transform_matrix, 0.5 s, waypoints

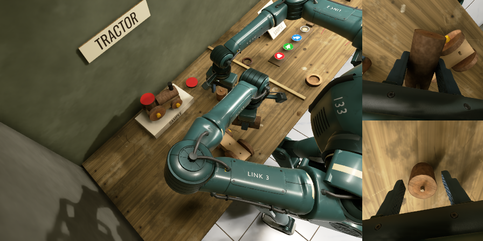R 477 -61 39, 0 0 -100, 100 3 0, 62. L 317 61 131, 1 -1 -100, -30 95 -1, 43. Base. Camera 203 434 827, 38 -33 -86, -82 -55 -16
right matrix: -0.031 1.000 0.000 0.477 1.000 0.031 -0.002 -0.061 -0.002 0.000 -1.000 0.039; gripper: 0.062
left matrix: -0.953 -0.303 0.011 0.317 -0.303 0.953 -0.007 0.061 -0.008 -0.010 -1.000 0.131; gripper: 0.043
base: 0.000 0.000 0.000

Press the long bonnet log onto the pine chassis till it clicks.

left matrix: -0.999 0.044 0.011 0.347 0.044 0.999 -0.001 0.119 -0.011 -0.001 -1.000 0.144; gripper: 0.034
